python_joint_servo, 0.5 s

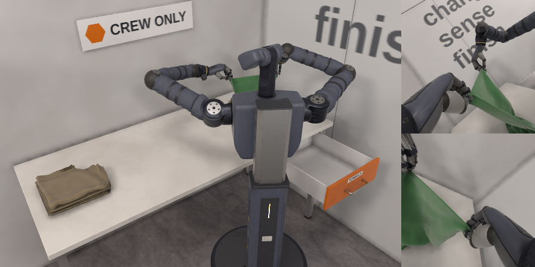R joints 102 43 -74 114 72 -87 58, 527 -120 1123, 8 2 -100, 97 21 8, 0, tips 16 48 121, 20 60 126, 3 58 125, -12 52 122, -28 54 109. L joints 128 58 -131 104 14 34 86, 529 120 1121, 20 -63 -75, -23 71 -66, 0, tips 17 -49 121, 20 -58 125, 3 -54 125, -13 -50 122, -28 -53 109. Torso joints 649. Base. Camera -1318 263 1877, 86 2 -51, -1 -100 -4
right.servo_j([1.775, 0.757, -1.289, 1.989, 1.255, -1.511, 1.011])
right.gripper.move(0.000)
right.move_thumb(0.016, 0.048, 0.121)
right.move_index(0.020, 0.060, 0.126)
right.move_middle(0.003, 0.058, 0.125)
right.move_ring(-0.012, 0.052, 0.122)
right.move_little(-0.028, 0.054, 0.109)
left.servo_j([2.228, 1.005, -2.283, 1.822, 0.249, 0.588, 1.498])
left.gripper.move(0.000)
left.move_thumb(0.017, -0.049, 0.121)
left.move_index(0.020, -0.058, 0.125)
left.move_middle(0.003, -0.054, 0.125)
left.move_ring(-0.013, -0.050, 0.122)
left.move_little(-0.028, -0.053, 0.109)
torso.move(0.649)
base.move(0.000, 0.000, 0.000)

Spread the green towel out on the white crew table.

right.servo_j([1.773, 0.760, -1.288, 1.989, 1.256, -1.508, 1.007])
right.move_thumb(0.021, 0.080, 0.100)
right.move_index(0.019, 0.034, 0.114)
right.move_middle(0.005, 0.046, 0.119)
left.servo_j([2.230, 1.006, -2.284, 1.823, 0.248, 0.585, 1.499])
left.move_thumb(0.021, -0.080, 0.100)
left.move_index(0.020, -0.032, 0.113)
left.move_middle(0.005, -0.044, 0.119)
